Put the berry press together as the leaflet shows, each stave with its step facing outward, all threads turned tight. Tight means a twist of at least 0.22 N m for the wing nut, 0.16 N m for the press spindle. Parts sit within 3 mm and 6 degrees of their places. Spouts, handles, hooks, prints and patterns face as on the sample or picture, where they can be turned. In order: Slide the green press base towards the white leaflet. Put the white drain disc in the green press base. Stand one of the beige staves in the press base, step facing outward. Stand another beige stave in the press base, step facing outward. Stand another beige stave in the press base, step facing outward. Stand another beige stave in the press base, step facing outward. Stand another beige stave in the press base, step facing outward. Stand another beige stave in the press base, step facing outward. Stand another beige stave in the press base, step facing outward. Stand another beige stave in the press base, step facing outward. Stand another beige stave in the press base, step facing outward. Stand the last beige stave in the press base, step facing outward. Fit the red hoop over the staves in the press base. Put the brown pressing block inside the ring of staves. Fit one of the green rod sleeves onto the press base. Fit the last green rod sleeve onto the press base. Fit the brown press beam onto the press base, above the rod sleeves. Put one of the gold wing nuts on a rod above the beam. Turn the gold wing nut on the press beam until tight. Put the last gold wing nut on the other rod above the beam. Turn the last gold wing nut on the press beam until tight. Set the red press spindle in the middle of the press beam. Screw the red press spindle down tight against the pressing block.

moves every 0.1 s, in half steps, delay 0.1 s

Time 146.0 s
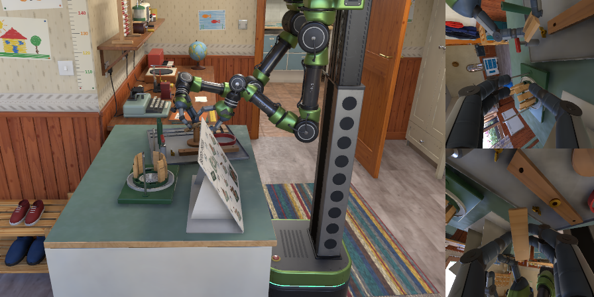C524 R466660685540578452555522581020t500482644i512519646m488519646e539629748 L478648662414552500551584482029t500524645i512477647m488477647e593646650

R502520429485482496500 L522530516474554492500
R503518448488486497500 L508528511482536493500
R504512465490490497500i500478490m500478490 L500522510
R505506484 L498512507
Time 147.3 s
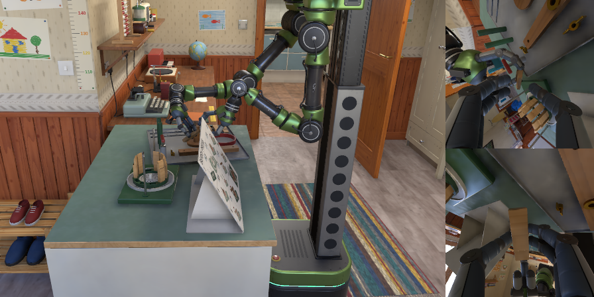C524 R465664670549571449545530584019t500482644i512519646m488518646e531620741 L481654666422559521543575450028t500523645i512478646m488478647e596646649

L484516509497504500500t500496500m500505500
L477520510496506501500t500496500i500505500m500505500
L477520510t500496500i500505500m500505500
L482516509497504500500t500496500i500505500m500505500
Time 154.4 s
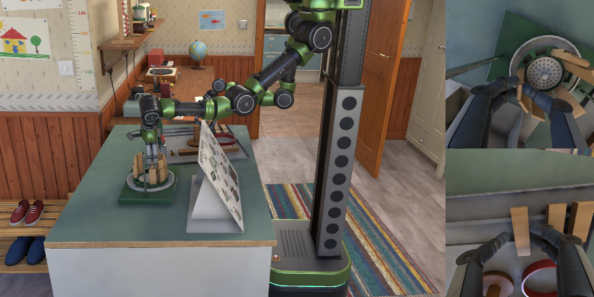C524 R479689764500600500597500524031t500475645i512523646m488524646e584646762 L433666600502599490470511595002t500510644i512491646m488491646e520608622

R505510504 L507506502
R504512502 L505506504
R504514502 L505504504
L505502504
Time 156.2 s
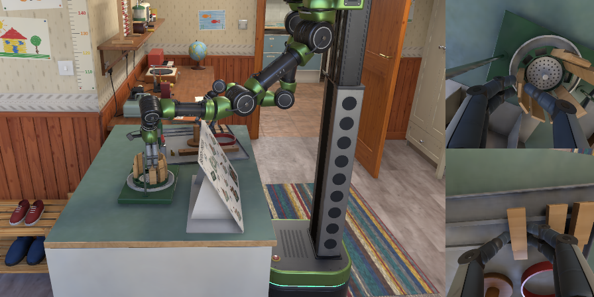C524 R479690764500600500597500524023t500478645i512519646m488518647e584646762 L433665600502599489471511595016t500517645i512484647m488484647e520609622

R497438472486488498500t500526487m500479491 L480404527466538535500
R494436455480484497500t500524489 L485400546457550542500t500501500
R491438444478482497500i500479491m500478491 L498404564450556547500t500501500
R490442433475480496500 L518416584449560548500
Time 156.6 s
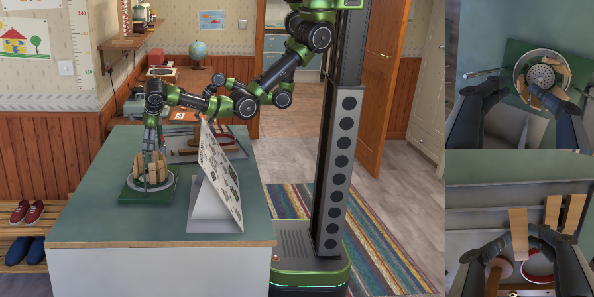C524 R478680760501600494596501529019t500482644i512519646m488518646e581646762 L429651602482595475485522596029t500523645i512477647m488477647e524615628

R489444428474478495500 L538430594448562547500
R488448424474478495500 L555448604447564542500
R488452421475480496500 L566464608447566540500
R487456420475480496500 L574480609446566535500
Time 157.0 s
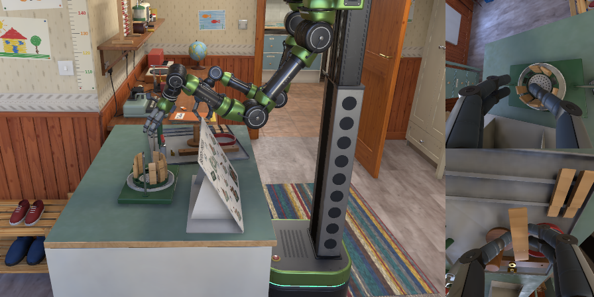C524 R476670747505598479591504541019t500482644i512518646m488518646e572644762 L433637618443573462511552585029t500524645i512477647m488477647e541632642

R486458418475480496500 L580490607446568531500
R486462418475478496500 L585498606443570528500
R486464415475478496500 L588504607442570523500
R486468415473480498500 L588512607442570519500
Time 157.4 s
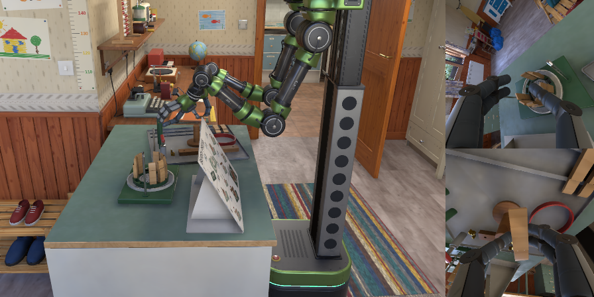C524 R474664734510594468587507549019t500482644i512518646m488518646e567643761 L443635634421553468525575561029t500524645i512477647m488477647e557640648

R485470414472480496500 L589518606441570514500
R485474414473480498500 L591524604439572508500
R484476412475480496500 L591528604438572504500
R486482411475480496500 L592532603439570498500
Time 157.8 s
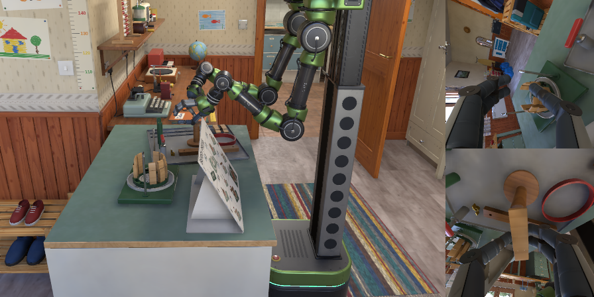C524 R471658720516588456581514558019t500482644i512518646m488518646e560641759 L457637651408537488534592520029t500524645i512477647m488477647e578646651

R484488409475480496500 L592538603438570494500
R486500411475480496500 L591546602438568491500
R485510414475480496500 L588554597440566487500
R488528424475480496500 L569560586448556487500
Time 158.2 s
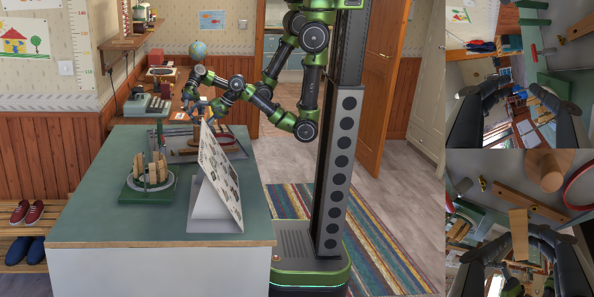C524 R469656704524581447574520564019t500482644i512518646m488518646e553638756 L472642668409539512535590473029t500524645i512477647m488477647e592646650

R490542437476482498500 L548560571459544488500
R493544458480486497500 L524548549472528493500
R496536475484490499500 L508534531485516496500
R500522490 L501518514
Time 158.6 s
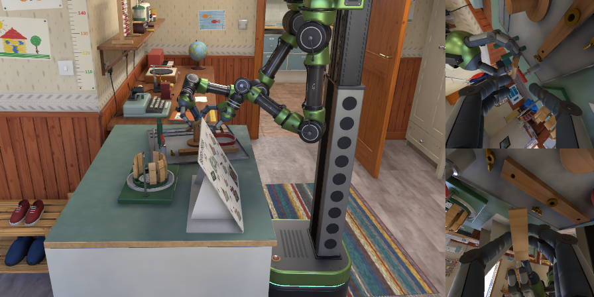C524 R467661693532573440567527569019t500482644i512518646m488518646e548635753 L481652681417549524529577443029t500524645i512477647m488477647e597646648

R503512498 L499510508
R503504500
hold
hold
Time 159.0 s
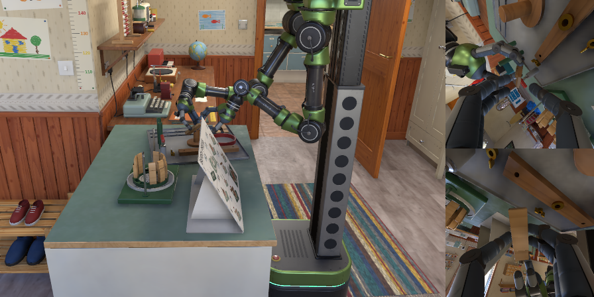C524 R466664691534571438566530569019t500482644i512518646m488518646e547634753 L480654683418551526527575440029t500524645i512477647m488477647e597646648

hold
L499504506t500495500i500505500m500506500
L493508508497502500500
L485514514496504498500t500495500i500505500m500506500
L479520516494506499500t500495500i500505500m500506500
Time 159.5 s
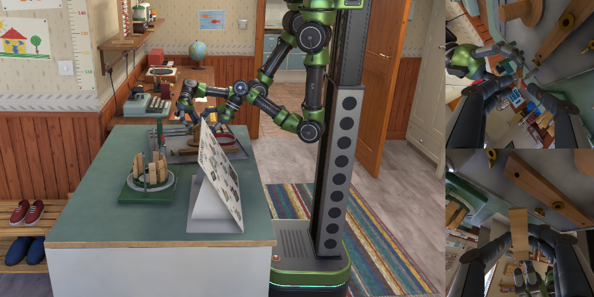C524 R466664691534571438566530569019t500482644i512518646m488518646e547634753 L479655683418551526527574439020t500519645i512481647m488483647e595646648

R502502503 L479520516494506499500t500495500i500505500m500506500
L484516512t500495500i500505500m500506500
L492510509t500495500i500505500m500506500
Rt500523490i500478491m500477490 Lt500495500i500505500m500506500
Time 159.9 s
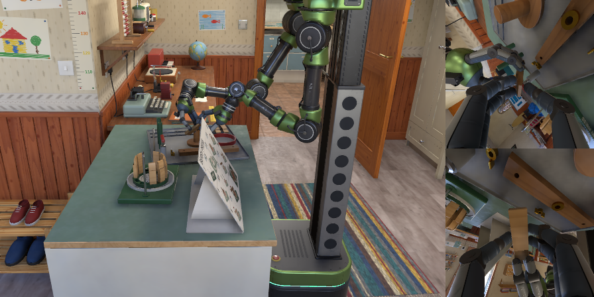C524 R466664691534571438566530569019t500482644i512518646m488518646e547634753 L476658685419552527526573436010t500514645i512486647m488488647e593646649

Lt500495500i500505500m500501499
Lt500501500i500505500
Lt500490496i500508497m500511496
Lt500480489i500515492m500519492
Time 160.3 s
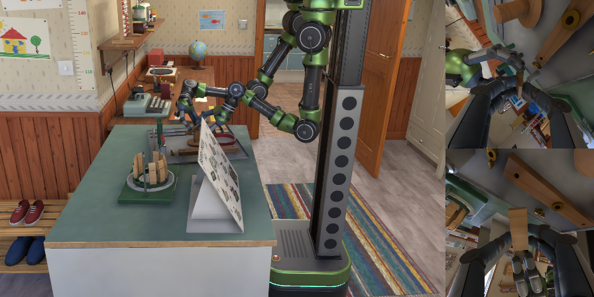C524 R466664691533571438566530569020t500481644i512518646m488518646e547634753 L476658685419552527526573436006t500513646i512489648m488489647e593646649

Lt500472483i500521488m500524488
hold
Lt500475485
hold
Rt500512496i500489496m500488496 L502500503
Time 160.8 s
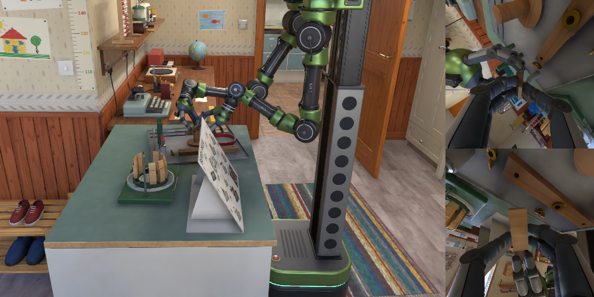C524 R466664691534571438566530569020t500481644i512518646m488518646e547634753 L475658685419552527526573436002t500510644i512490646m488491647e592646649

R504498502t500500499i500499500m500499500
Rt500499500i500501500m500501500 L502498503
R504498502t500498500i500503500m500503500
R502496503 L504500499
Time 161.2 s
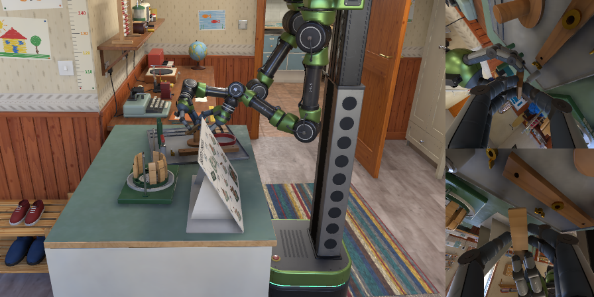C524 R466664691534571438566530569024t500479644i512520646m488520647e547634753 L475658685419552527526573436002t500510644i512490646m488491647e592646649

R500494507t500499500 L508504494
R499488518 L499498486
R497484532503502500500i500501500m500502500 L485486476
R504482552508508501500t500499501i500502500m500503500 L457470470
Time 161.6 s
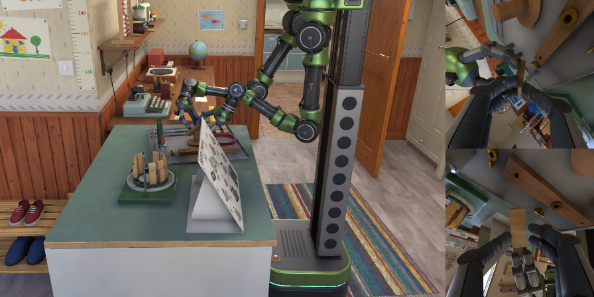C524 R466663692534571438566530569026t500478644i512522646m488521647e547634753 L476658684419552527526573436002t500510644i512490646m488491647e593646649

R514488572517514502500t500498501 L430456463
R525496586522518503500 L408446457496502498500
R534504595525522504500 L396444451488504494500
R539510598528522504500t500499500 L391446442479506488500
